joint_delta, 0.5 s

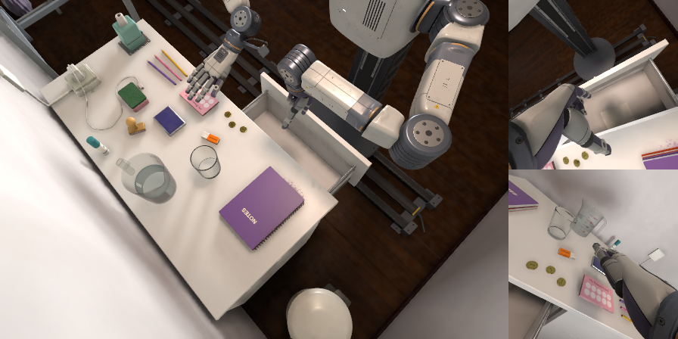R joints 107 55 -123 130 -151 64 -83, 531 -199 874, 26 0 -97, 97 0 26, 28, tips 56 104 74, 26 141 101, 5 154 102, -17 145 97, -40 122 85. L joints 89 26 -87 111 97 -92 -85, 436 52 886, 50 8 -86, 85 14 50, 72, tips 15 12 123, 15 -105 124, 7 -44 74, -9 -40 66, -21 -39 59. Torso joints 597. Base. Camera 805 364 1714, -19 -31 -93, -74 67 -7

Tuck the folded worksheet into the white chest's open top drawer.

R500500500500500500500499t500500500i501503496m500500500r500500500 L504501505501507495506501t500500500i500500500m500500499r500500500l500500500
